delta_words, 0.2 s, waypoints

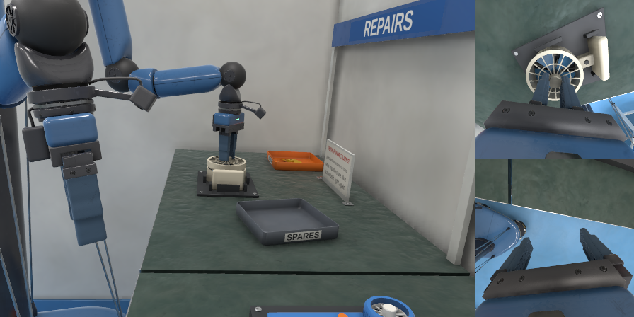R -167 188 425, 17 98 -5, 45 -12 -89, 94. L -14 254 1071, -1 100 0, -46 0 -89, 25. Base. Camera 335, 2 24 97, 100 -7 0

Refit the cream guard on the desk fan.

R right 0 L down 4 tipaway 0 close 24 B500500500
